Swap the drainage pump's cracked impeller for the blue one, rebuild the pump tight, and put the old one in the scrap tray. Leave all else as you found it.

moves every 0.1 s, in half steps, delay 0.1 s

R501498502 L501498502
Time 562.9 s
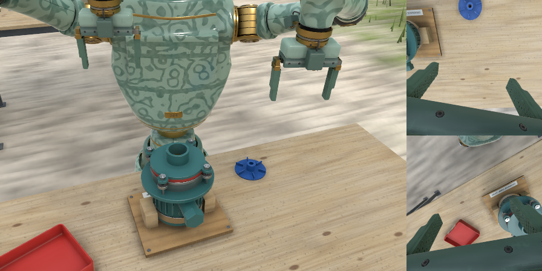C535 R445593454500600500600500510110e375552471 L551598431500600501600500510110e589564489

R501492502 L499492503e498484507
R499476504e501484502 L499476504e494458515
R498460507498500501500e500470506 L499458504e489438518
R499454504e503460509 L499450504498500501500e487434517
R500456500e503460509 L501454502e485440513
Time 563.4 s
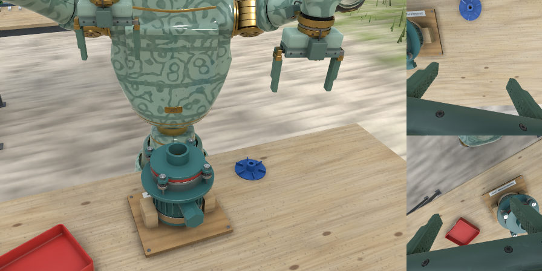C535 R444588455500600499600500510110e375549472 L551593431500600501600500510110e587555491

R501464497e503466508 L501464497e488452508
R501478496e501478502 L501480496e491466503
R499494498e500492500 L499496498
R500500500502500499500
R500500500
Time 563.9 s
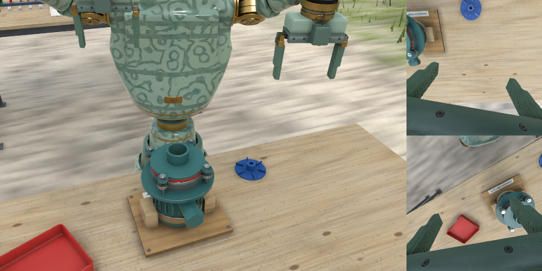C535 R445580454500600500600500510110e376541473 L551586431499600501600501510110e585544493

L500496500500500500500
hold
B501499502
B504494507
B508486515
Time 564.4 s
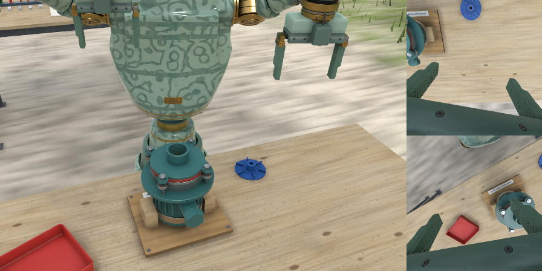C535 R445580454500600500599500510110e376541473 L552585431499600501599501510110e585544493

B513479523
B518474530
B521470536
B523466540
B524464542
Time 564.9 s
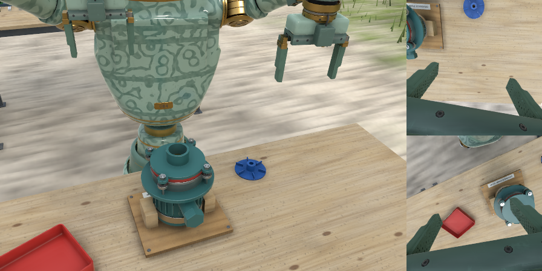C535 R443580441500600500598500521110e374541455 L552585429499600501598501521110e579544495

B524464541
B523467539
B520470535
B517474530
B513480523
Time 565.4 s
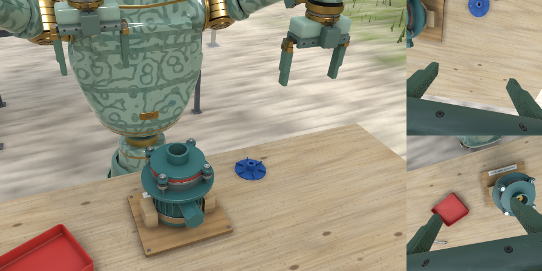C535 R444580423500600500594500535110e373541426 L553586427499600501594501535110e570544497

B509487516
B504494507
hold
hold
hold
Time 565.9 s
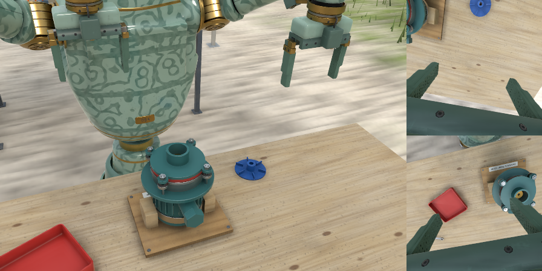C535 R444580419500600500592500539110e374541416 L553585427499600501592501539110e567544497

hold
hold
hold
hold
hold
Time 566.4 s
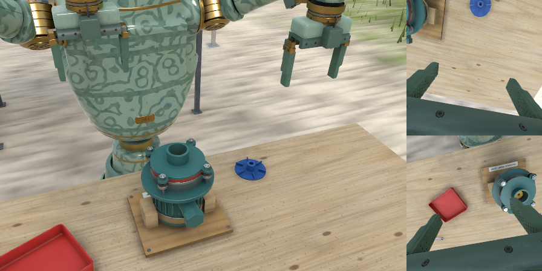C535 R444580419500600500592500539110e374541416 L553585427499600501592501539110e567544497

hold
R489520487500508500460 L481506500499526498460
R480544471500518500460 L462514500499554498460
R468566456500528500460 L444520498499578498460
R463578445498534501468 L431524496500596500460
R461588439500536500500 L425526496500606500468
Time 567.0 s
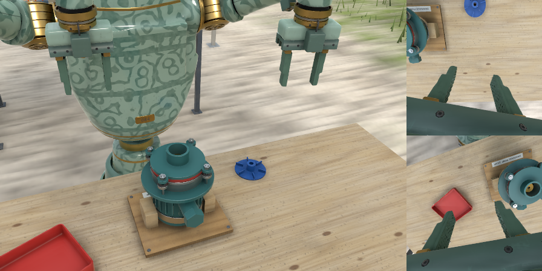C535 R442587414500600500595500530065e369547415 L548587427500600500599500512056e567547495

R460590437500536500500 L422528499500610500500
R461586441498536501500 L422528499502612499500
R463578447498534501500 L421528497501612497500
R471562457498526501500e487524500 L421528497500612500500e479550450
R479546469500518500500e487524500 L422530499500614500500e474554448
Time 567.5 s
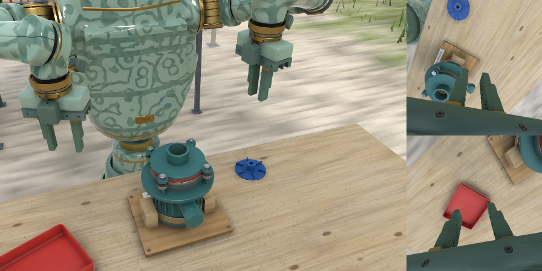C535 R431613396500600500600500493042e360561413 L525596426501600500553500415021e565557484

R490522484500510500500e493520498 L423530498500610500500e468554448
L422530499500612500500e462548449
L422526499500612500500e457536453
L422526499500612500500e454530456
R499498503 L422528499500612500500e453526461
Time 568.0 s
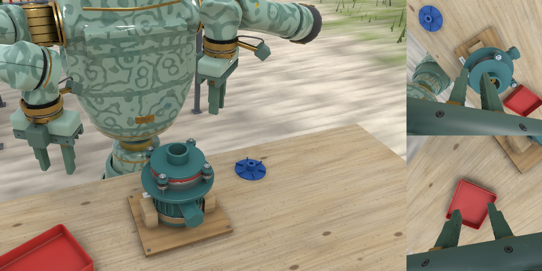C535 R428619391500600501599500484042e359565413 L503604424500600500450500413021e555570470

L423530496499610498500e449528462
L423528498499610498500e446532463
L422528499500612500500e442532467
L427526497500606500500e444528472
L434524499500596500500e446528476
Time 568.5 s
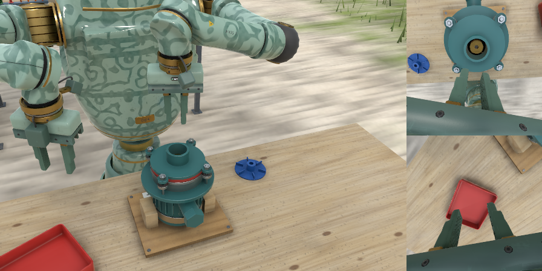C535 R428619391500600500599500484042e359565413 L482612423500600500400500503021e541578459

L447520499500578500500e458518482
L462514500500556500500e469512489
L479506501498530501500e484510495
hold
hold
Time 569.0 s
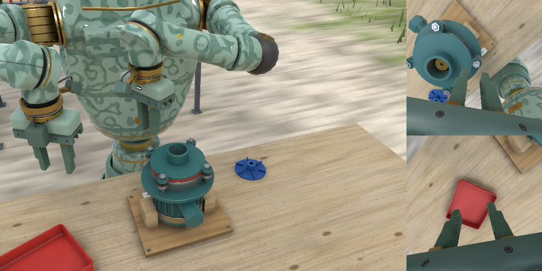C535 R428619391500600500599500484042e359564413 L469617422501600500421501562021e530582454

L501498502501500502500
hold
hold
L500500500
hold
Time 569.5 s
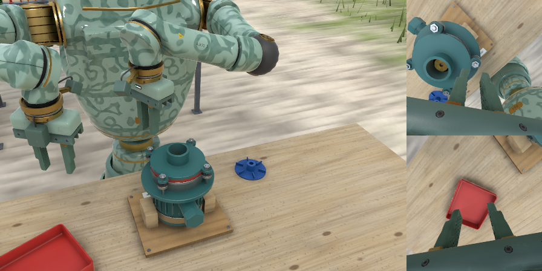C535 R428619391500600500599500484042e359565413 L469617423500600500422500562021e530583454

R501498502
hold
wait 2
L497526505
L497550505499500498500
L499556504
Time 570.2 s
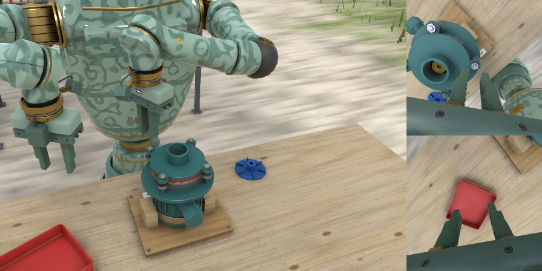C535 R428619391500600500599500484042e359564413 L469621423500600500422500562021e530585454

L499552503
L499540503
L501526502
hold
L500504500
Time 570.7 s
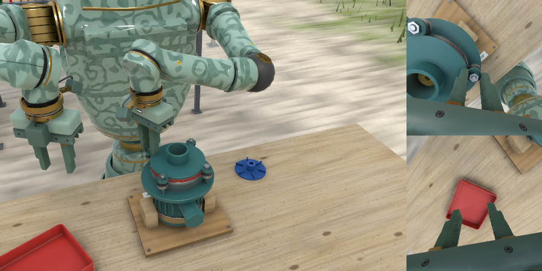C535 R428619391500600500599500484042e359564413 L468631423500600500422500562021e530595456

hold
hold
L500504500500500500480
hold
hold
hold
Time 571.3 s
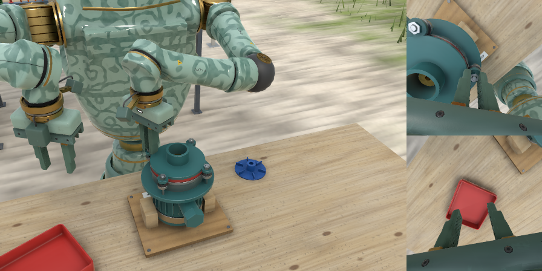C535 R428619391500600500599500484042e359564413 L468631423500600500422500562012e530595456

L500502500500474500500
L500498500500428500500e508476497
L500496500500396500500
L500496500501386502500
L500496500501384502500
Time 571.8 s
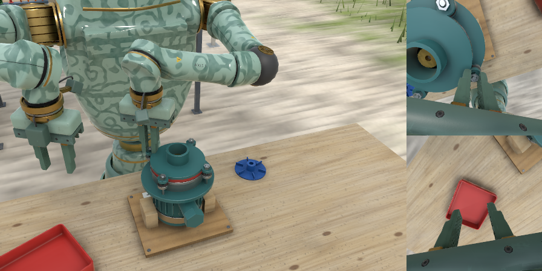C535 R428619391500600500599500484042e359565413 L468631423500600500401500510012e531590455

L500496500500384500500e506456500
L500496500500386500500
L500496500498386501500
L500496500498386501500
L500496500498386501500
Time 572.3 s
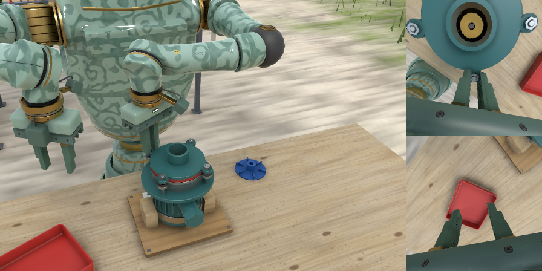C535 R428619391500600500599500484042e359564413 L468631423500600500446500416012e533578455

L500496500501386502500
L501496502501384502500
L501496502498388501500
L501496502500388500500
L501496502500386500500
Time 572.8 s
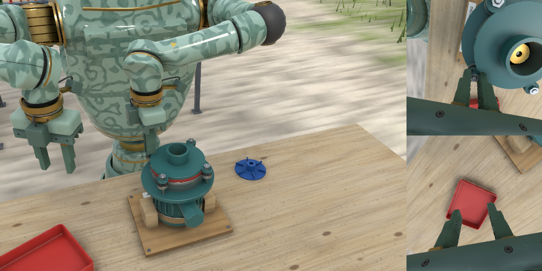C535 R428619391500600500599500484042e359564413 L468631423500600500549500413012e532565456

L501496502500386500500
L501496502498386501500
L501496502498388501500
L501496502501386502500
L501496502501386502500
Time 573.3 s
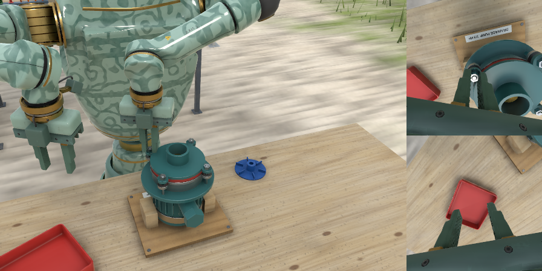C535 R428619391500600500599500484042e359564413 L468631423500600500600500493012e527552459

L499496503500384500500
L499496503498388501500
L499496503498386501500e479470511
L499496503500386500500
L500496500501412502500
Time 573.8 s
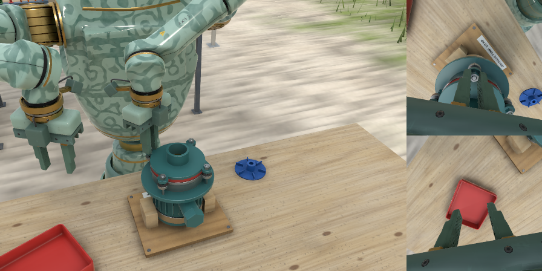C535 R428619391500600500599500484042e359564413 L469631423500600500543500590012e520542462

L498496501498460501500
hold
L498496501500500500500
hold
hold
L498496501500500500514
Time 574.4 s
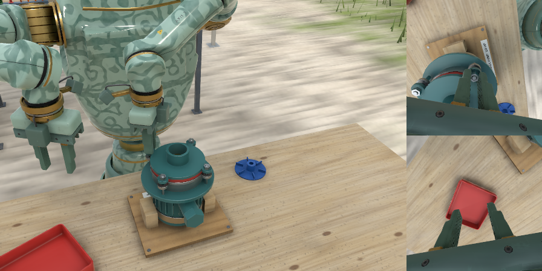C535 R428619391500600500599500484042e359564413 L469631423500600500515500599012e516538463

hold
hold
hold
L503500501500528500500
L503500501500574500500
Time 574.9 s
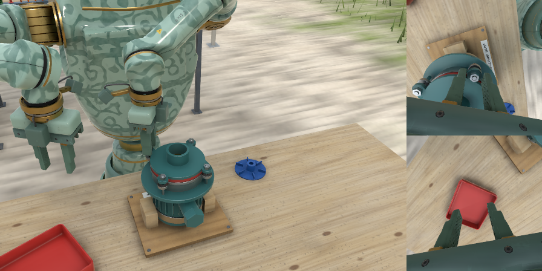C535 R428619391500600500599500484042e359564413 L468631423501600500517500599026e516538463

L501500502500604500500
L501500502500612500500
L501500502499614498500
L500500500499616498500
L500500500501614497500
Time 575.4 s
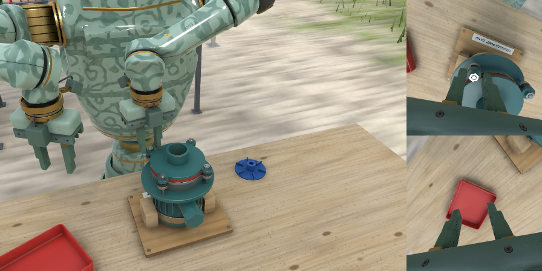C535 R428619391500600500599500484042e359564413 L469631423500600500592500539026e525548460

L501500502501612497500
L501498502499614498500
L498500501499614498500
L498500501501614497500
L500500500501614497500
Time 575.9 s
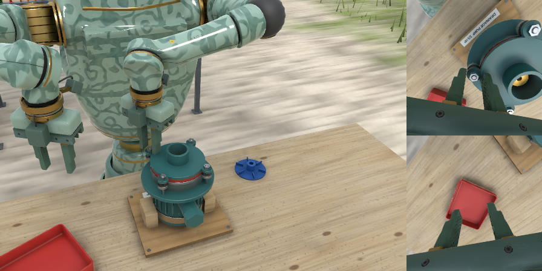C535 R428619391500600500599500484042e359564413 L468631423500600500577500436026e531561457

L501500502500612500500
L501500502500614500500
L501500502499614498500
L498500501499614498500
L498500501501614497500e497548497
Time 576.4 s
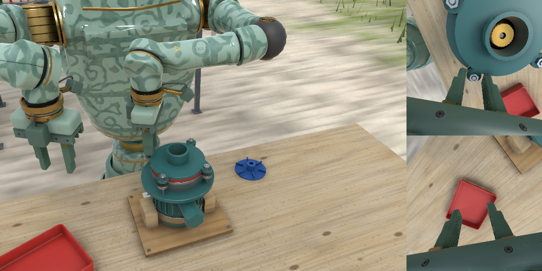C535 R428619391500600500599500484042e359564413 L469631423500600500491500400026e533573456

L501498502501614497500
L501500502499614498500
L499500503499616498500
L499500503500614500500e492548501
L498500501500612500500
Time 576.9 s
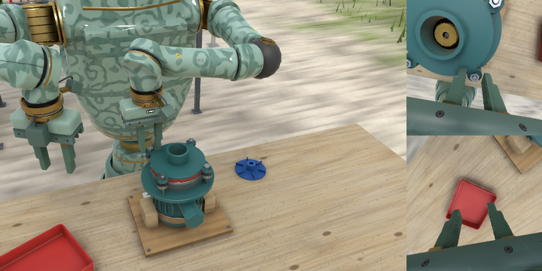C535 R428619391500600500599500484042e359564413 L469631423500600500404500473026e532585455

L500500500499612498500
L501498502499616498500e486540503
L501500502499588498500
L500500500500542500500
hold
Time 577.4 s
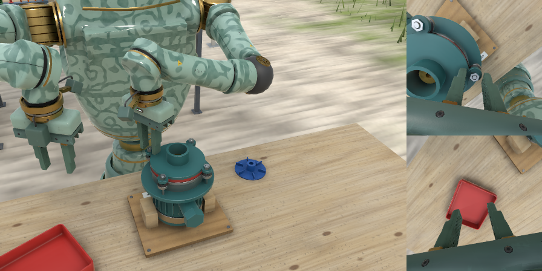C535 R428619391500600500599500484042e359564413 L469631423500600500421500561026e530597456

hold
hold
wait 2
L499498503
hold
hold
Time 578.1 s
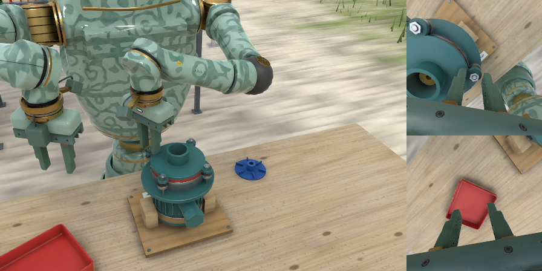C535 R428619391500600500599500484042e359564413 L468631423500600500422500562026e529597456

hold
L501500502499500498474
hold
hold
hold
L501498502500474500500
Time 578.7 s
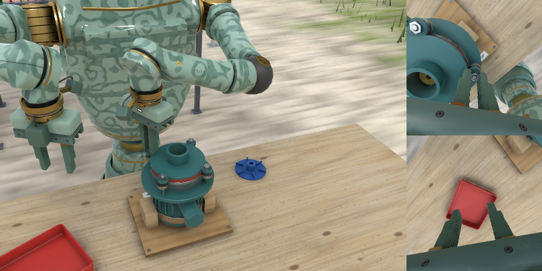C535 R428619391500600500599500484042e359564413 L468631423500600500422501562012e529597456

L501498502501428502500
L501498502501396502500
L501498502500386500500
L501498502500386500500
L501498502500384500500e508458499
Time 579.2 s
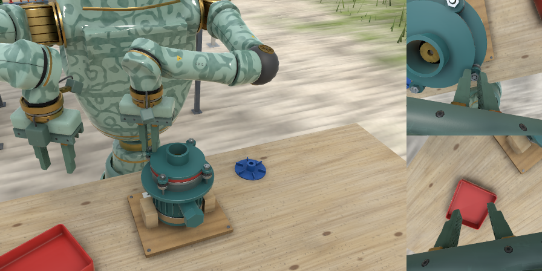C535 R428619391500600500599500484042e359564413 L468631423500600500400500510012e532588455

L501498502500386500500
L501498502498384501500
L501498502498386501500
L501498502501386502500
L501498502501386502500
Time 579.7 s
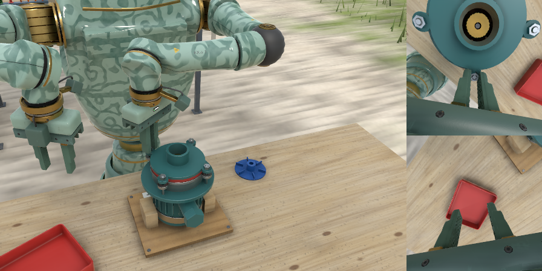C535 R428619391500600500599500484042e359565413 L468631423500600500455500411012e533576455

L501498502501386502500
L501498502500384500500e493458504
L501498502500386500500
L501498502498388501500
L501498502498386501500
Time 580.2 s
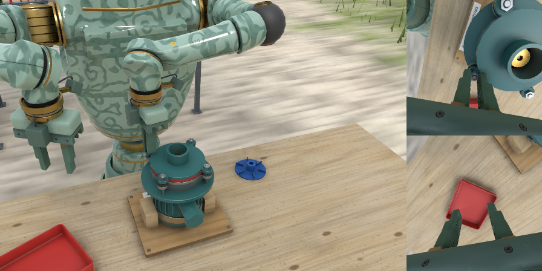C535 R428619391500600500599500484042e359565413 L468631423500600500559500419012e532564456

L501498502501386502500
L501498504501386502500
L501498504500386500500
L501498504500386500500
L501498502498386501500
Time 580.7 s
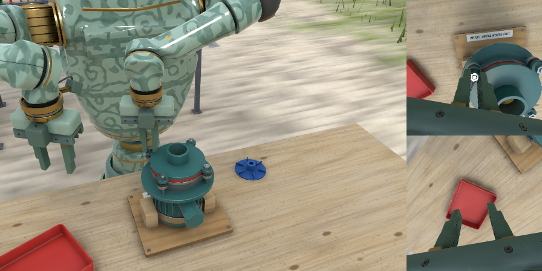C535 R428619391500600500599500484042e359565413 L468631423500600500599500515012e527551459

L499498503498384501500
L499498503499386503500
L499498503501388502500
L499498503500412500500
L501498502500458500500
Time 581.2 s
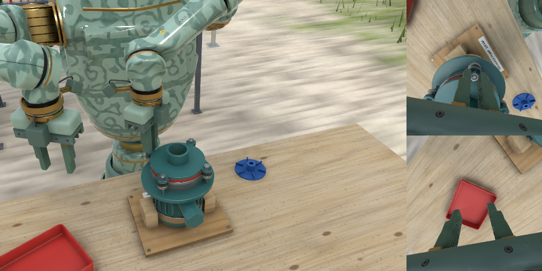C535 R428619391500600500599500484042e359565413 L469631423500600500533500595012e518539463

hold
hold
L499498503500502500514
hold
hold
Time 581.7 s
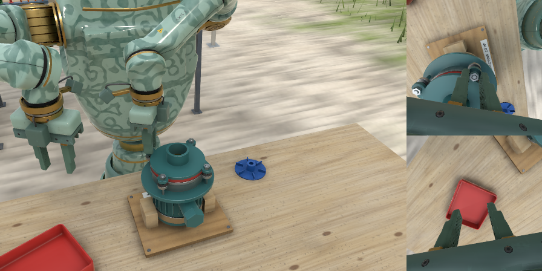C535 R428619391500600500599500484042e359565413 L469630423500600500515500599026e516538463

hold
L500500500500508500500
L500500500500548500500
L501498502499590498500e530528488
L501498502499610498500
